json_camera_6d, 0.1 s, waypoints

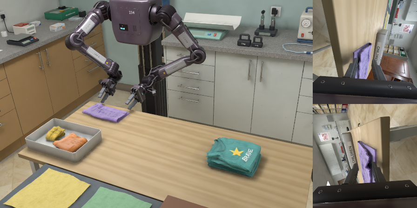R -337 -34 2087, -35 74 -57, 27 66 70, 35. L -161 7 1988, -55 70 -46, -24 -65 -72, 35. Base. Camera 985, -5 -88 -47
{"right": {"position": [-0.337, -0.034, 2.087], "rotation": [-0.898, -0.095, 0.429, 0.265, 0.662, 0.701], "gripper": 0.035}, "left": {"position": [-0.161, 0.007, 1.988], "rotation": [0.803, 0.284, -0.525, -0.238, -0.654, -0.718], "gripper": 0.035}, "base": [0.000, 0.000, 0.000]}

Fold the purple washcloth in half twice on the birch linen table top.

{"right": {"position": [-0.338, -0.028, 2.086], "rotation": [-0.923, -0.137, 0.360, 0.181, 0.672, 0.718], "gripper": 0.035}, "left": {"position": [-0.167, 0.014, 1.987], "rotation": [0.782, 0.265, -0.564, -0.258, -0.687, -0.680], "gripper": 0.035}, "base": [-0.001, 0.000, 0.000]}
